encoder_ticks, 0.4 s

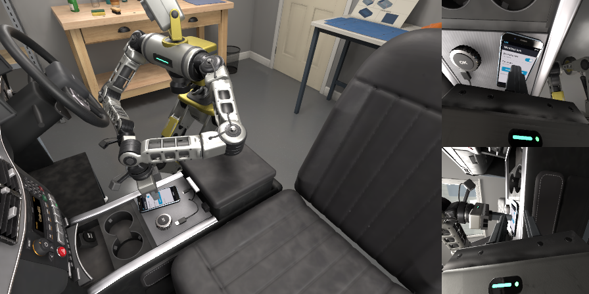R joints 40 17 -76 100 7 -25 -73, 427 158 105, 48 83 -29, 15 -40 -90, 35. L joints 61 53 -66 95 -105 101 12, 430 301 87, -15 8 -99, -44 -90 0, 0. Torso joints 229. Base. Camera 685 804 751, -58 -50 -65, -66 75 2
2498,2238,1188,3183,2133,1760,1221,35,2739,2649,1295,3128,853,3196,2189,0,229,0,0,2048

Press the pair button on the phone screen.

2498,2238,1188,3183,2133,1760,1221,35,2748,2689,1312,3182,880,3222,2204,0,229,0,0,2048
